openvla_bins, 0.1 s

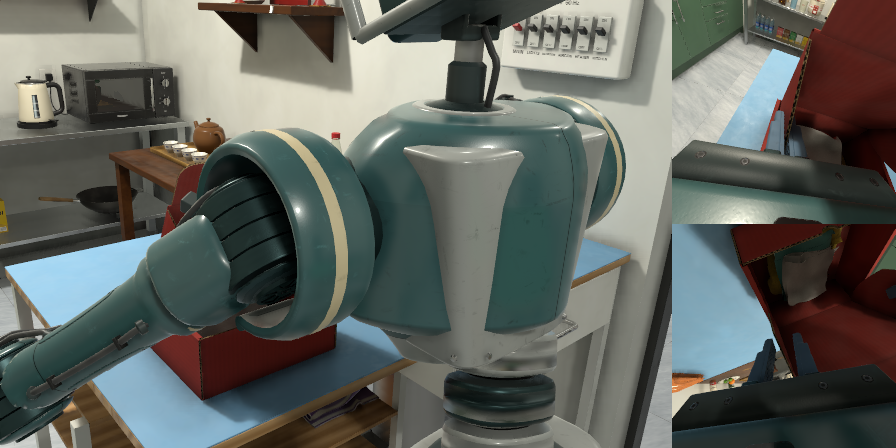R -33 3 1037, -56 55 62, -74 1 -67, 26. L -237 67 947, -63 16 76, 72 -25 64, 3. Base. Camera 570, 3 -94 -33

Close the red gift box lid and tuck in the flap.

131 126 129 116 124 130 60 128 128 128 128 128 128 10 128 128 128
